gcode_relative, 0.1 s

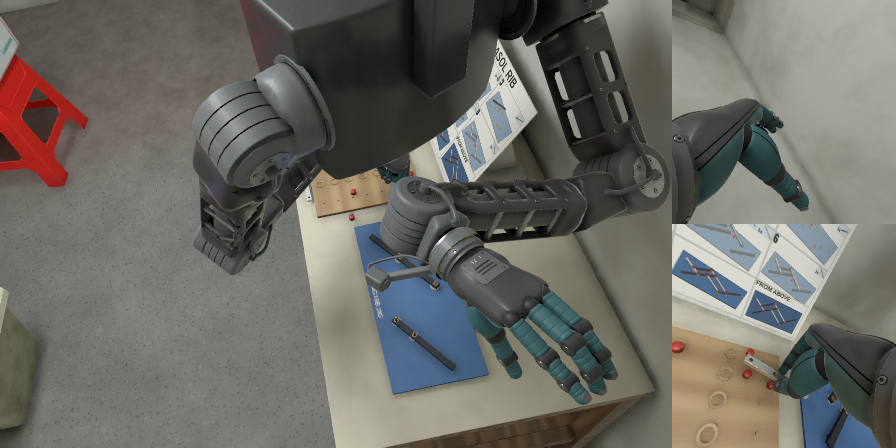R -137 100 61, 0 0 -100, 71 71 0, 1, tips 16 35 125, 16 60 126, 7 44 71, -10 41 62. L 446 -154 505, 84 0 -55, -55 0 -84, 96, tips 15 12 123, 21 -106 124, 4 -106 125, -13 -107 122. Base. Camera 508 -377 1048, -52 25 -82, 56 82 -11

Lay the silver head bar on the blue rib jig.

T1 G91 G1 X0.0 Y-0.1 Z1.9 A0.0 B0.0 C1.0 S0.0
M100 (base) 0.3 -0.2 0.0
